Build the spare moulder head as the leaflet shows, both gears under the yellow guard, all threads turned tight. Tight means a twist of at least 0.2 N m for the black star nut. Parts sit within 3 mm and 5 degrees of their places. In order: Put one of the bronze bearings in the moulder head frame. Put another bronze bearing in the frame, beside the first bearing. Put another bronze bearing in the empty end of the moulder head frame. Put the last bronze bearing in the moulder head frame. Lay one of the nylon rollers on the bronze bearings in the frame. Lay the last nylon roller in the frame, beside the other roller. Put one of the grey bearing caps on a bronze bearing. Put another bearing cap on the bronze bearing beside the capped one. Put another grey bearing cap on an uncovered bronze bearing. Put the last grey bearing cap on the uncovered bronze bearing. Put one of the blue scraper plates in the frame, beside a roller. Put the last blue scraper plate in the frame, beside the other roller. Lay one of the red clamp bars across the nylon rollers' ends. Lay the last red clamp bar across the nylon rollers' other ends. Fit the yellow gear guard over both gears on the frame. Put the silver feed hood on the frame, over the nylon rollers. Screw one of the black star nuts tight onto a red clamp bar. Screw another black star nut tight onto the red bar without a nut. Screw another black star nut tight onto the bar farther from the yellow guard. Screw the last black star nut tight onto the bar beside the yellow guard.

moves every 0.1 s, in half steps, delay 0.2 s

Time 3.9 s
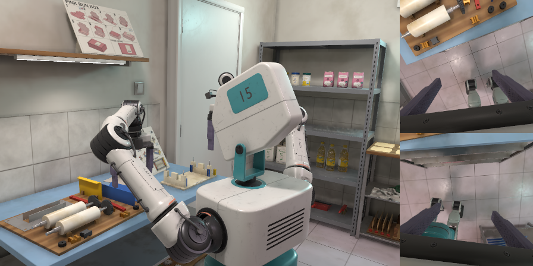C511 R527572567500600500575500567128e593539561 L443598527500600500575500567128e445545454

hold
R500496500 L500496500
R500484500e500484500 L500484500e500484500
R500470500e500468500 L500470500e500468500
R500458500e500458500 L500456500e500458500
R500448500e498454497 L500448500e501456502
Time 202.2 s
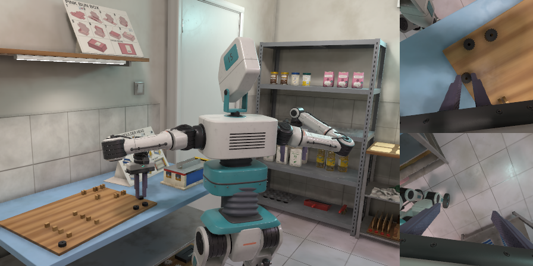C511 R634616684500600500595500532128e677581632 L433650620500600500420500440025e422572546

L531454570500464500500
L544460584499458498500
L554464590499458498500
L562466588500460500500
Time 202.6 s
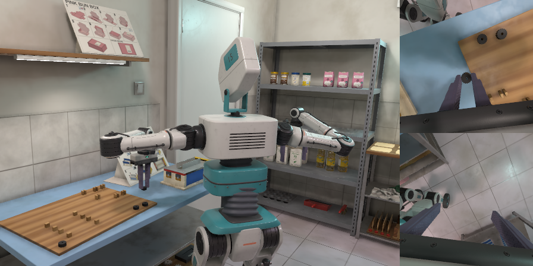C511 R634616684500600500595500532128e677581632 L438638631500600500435500424025e413569563

L566464586503460500500e486460627
L570464582502462499500e498458622
L574464580502466499500
L578464576502468499500
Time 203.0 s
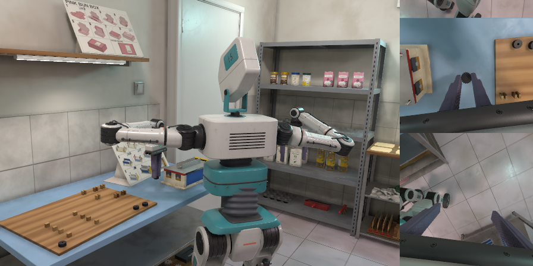C511 R634616684500600500595500532128e677581633 L451630650499600500460499408025e409561592

L580464575502468499500
L582466571502470499500
L582468568502472499500
L585480566502472499500
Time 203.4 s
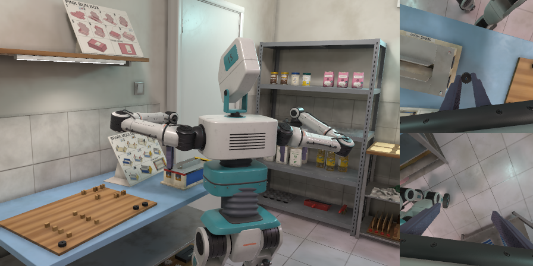C511 R634616684500600500595500532128e677581633 L466623665500600500480499402025e413555612

L590492565502470499500e563476593
L593504562500470500500e571480589
L595508561500472500500
L596510563502474499500
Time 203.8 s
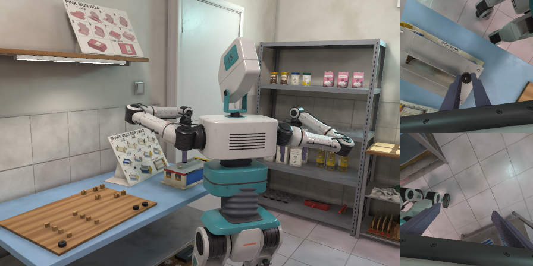C511 R634616684500600500595500532128e677581633 L485619679500600500502500400025e426549633

L593510565502474499500
L583510575502476499500
L571510586502476499500
L560510595502474499500
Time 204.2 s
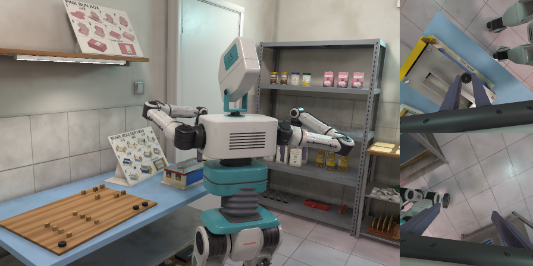C511 R634616684500600500595500532128e677581632 L506621693500600499523499403025e444548651

L549510596504470499500
L536510583504472499500
L524510565503476500500
L511506537
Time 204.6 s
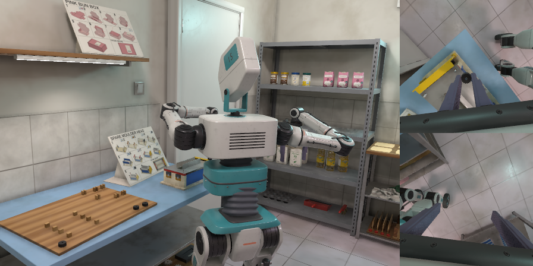C511 R634616684500600500595500532128e677581632 L520623712500600499542499409025e465551662

L500502513503496500500
L497500502
hold
L496500498
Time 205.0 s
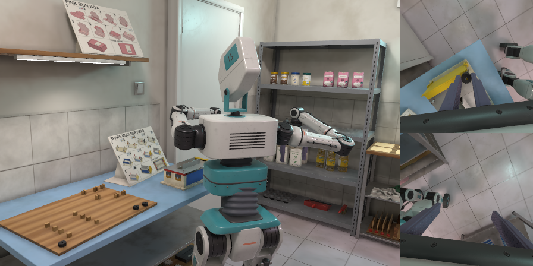C511 R634616684500600500595500532128e677581632 L524624721500600500552500414025e474553664

L484502489
L471504482
L475512484
L488520491
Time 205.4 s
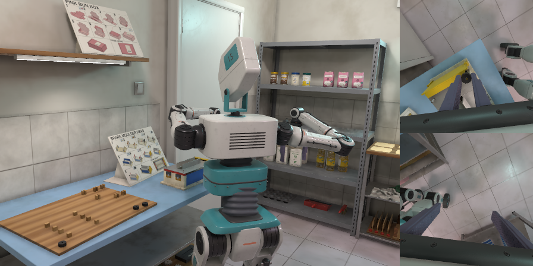C511 R634616684500600500595500532128e677581632 L522624720500600500552500414025e472553664

L498524497498502501500
L500522500
L498514501
hold
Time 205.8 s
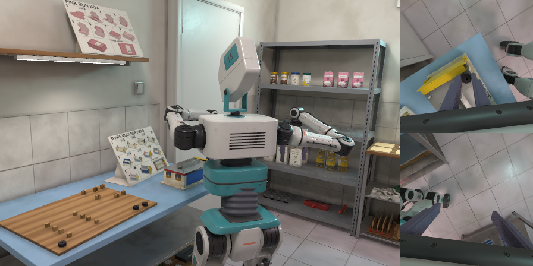C511 R634616684500600500595500532128e677581632 L519628718500600500551500414025e467554663

hold
L500504500500546500500
L500504500500592500500
L498504501500610500500
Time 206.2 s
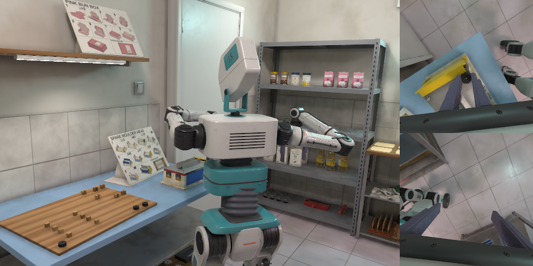C511 R634616684500600500595500532128e677581632 L519629718500600500548500412024e467555663

L498504501500612500500
L498504501500612500500
L498504501500612500500
L498504501500614500500
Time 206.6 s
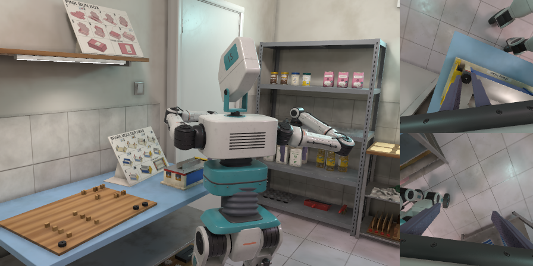C511 R634616684500600500595500532128e677581632 L519629718500600500479500402024e467557663

L498504501500614500500
L498504501500612500500
L498504501500612500500
L498504501500614500500
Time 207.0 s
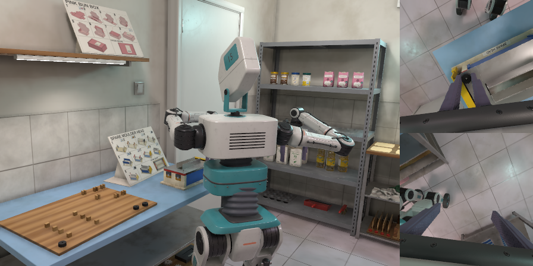C511 R634616684500600500595500532128e677581632 L519629718500600500409500459024e467559663

L498504501500614500500
L498504501500612500500
L500504500500612500500
L500504500500612500500
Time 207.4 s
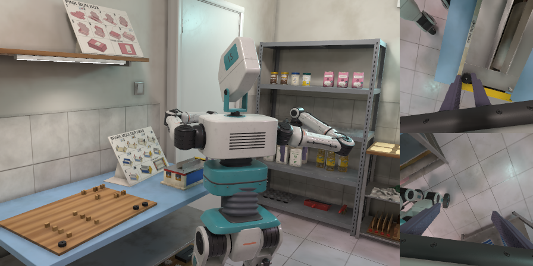C511 R634616684500600500595500532128e677581632 L519629718500600500405500531024e467560664

L500504500500614500500
L500504500500614500500
L500504500500612500500
L500504500500612500500
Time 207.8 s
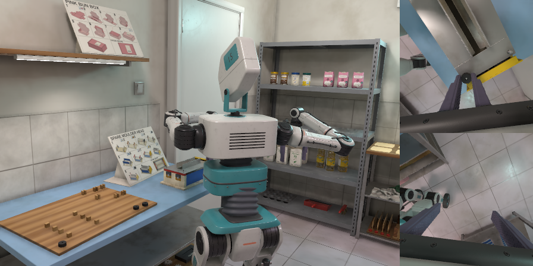C511 R634616684500600500595500532128e677581632 L519629718500600500459500591024e466561664

L500504500500614500500
L500504500500614500500
L500504500500614500500
L500504500500612500500
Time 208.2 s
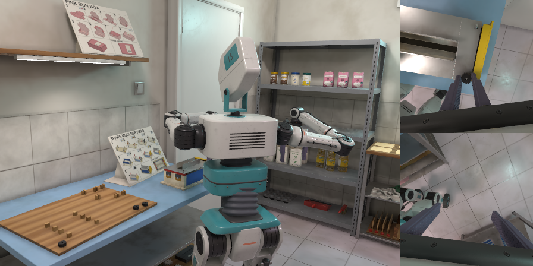C511 R634616684500600500595500532128e677581632 L519629718500600500540500592024e466562664

L500504500500612500500
L500502500500614500500
L500502500500614500500
L500502500500612500500
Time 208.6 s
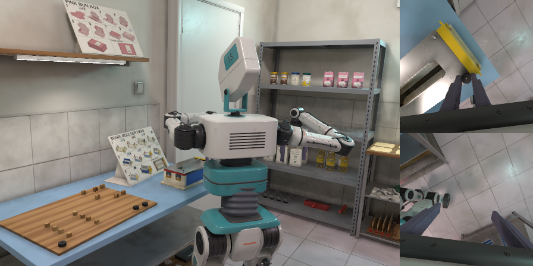C511 R634616684500600500595500532128e677581632 L519629718500600500595500532024e466563664

L500502500500604500500
L500502500500566500500
L500502500500524500500
hold
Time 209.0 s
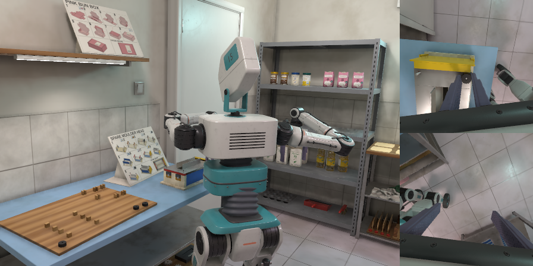C511 R634616684500600500595500532128e677581632 L519629718501600500588500453024e466563664

hold
L500502500500500500510
L500502500500500500508
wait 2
L500502500501492502500
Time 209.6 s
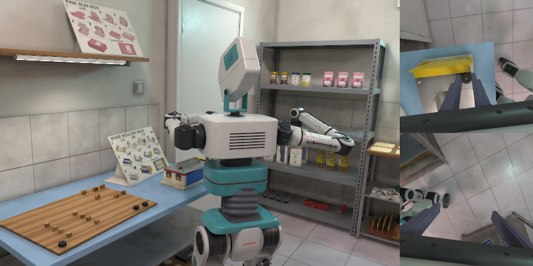C511 R634616684500600500595500532128e677581632 L519629718501600500583499444024e466563664

L500500500500454500500
L500498500500412500500
L498498501500392500500
L500500500500388500500
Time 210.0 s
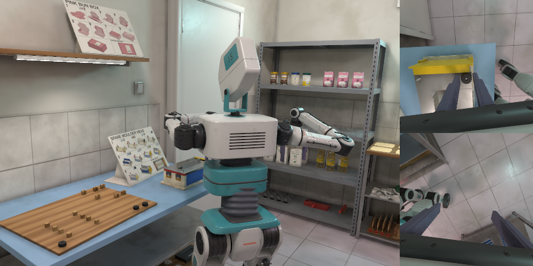C511 R634616684500600500595500532128e677581632 L519630718500600500593500464032e466563664

L500500500500388500500
L500500500500390500500
L500500500500388500500
L500500500499388498500
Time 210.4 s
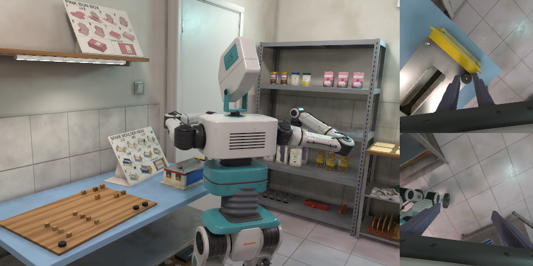C511 R634616684500600500595500532128e677581632 L518630718500600500589500545032e466563664

L500500500499388498500
L500500500500388500500
L500500500500388500500e499488498
L500500500500390500500
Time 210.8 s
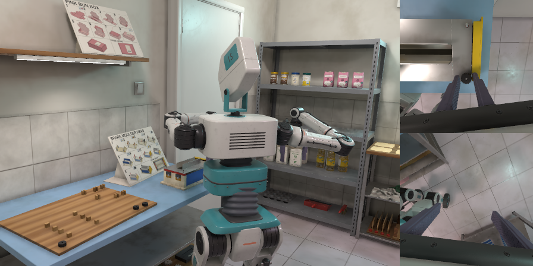C511 R634616684500600500595500532128e677581632 L518630718500600500526500597032e466562664

L500500500500390500500
L500500500500388500500
L500500500500388500500
L500500500500388500500
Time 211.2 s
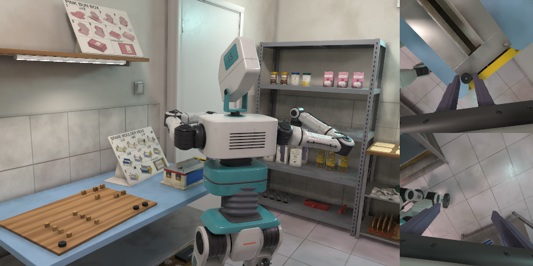C511 R634616684500600500595500532128e677581632 L519630718500600500455500590032e466561664

L500500500500388500500
L500500500500388500500
L500500500500390500500
L500500500500390500500
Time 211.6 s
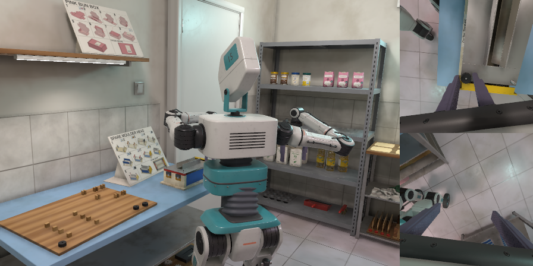C511 R634616684500600500595500532128e677581632 L518630718500600500404500526032e467560663

L500500500500388500500
L500500500500388500500
L500500500500388500500
L500500500500388500500
